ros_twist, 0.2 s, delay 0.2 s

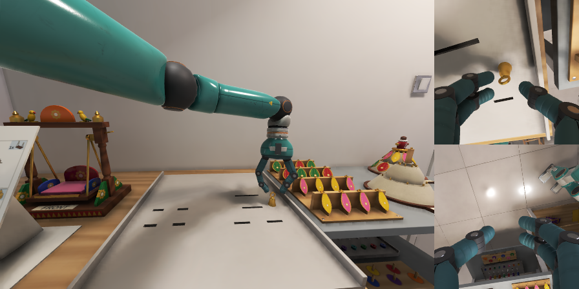R 363 -407 327, 1 1 -100, -65 76 0, 29, tips 0 -24 145, 12 23 146, -12 23 147. L 575 234 74, -15 -9 -98, 51 -86 0, 30, tips 0 24 146, 12 -23 147, -12 -23 147. Base. Head 46 11. Camera 173 67 286, 68 70 -20, 72 -70 0

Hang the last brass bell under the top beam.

right_twist: {linear: {x: 0.002, y: -0.001, z: 0.001}, angular: {x: 0.00, y: 0.00, z: 0.00}}
right_gripper: {position: 0.030}
right_thumb: {thumb_x: 0.000, thumb_y: 0.000, thumb_z: 0.000}
right_index: {index_x: 0.000, index_y: 0.000, index_z: 0.000}
right_middle: {middle_x: 0.000, middle_y: 0.000, middle_z: 0.000}
left_twist: {linear: {x: -0.005, y: -0.001, z: -0.057}, angular: {x: 0.00, y: 0.00, z: 0.00}}
left_gripper: {position: 0.029}
left_thumb: {thumb_x: 0.000, thumb_y: 0.000, thumb_z: 0.000}
left_index: {index_x: 0.000, index_y: 0.000, index_z: 0.000}
left_middle: {middle_x: 0.000, middle_y: 0.000, middle_z: 0.000}
cmd_vel: {linear: {x: 0.000, y: 0.000}, angular: {z: 0.00}}
head: {pan: 0.00, tilt: 0.00}
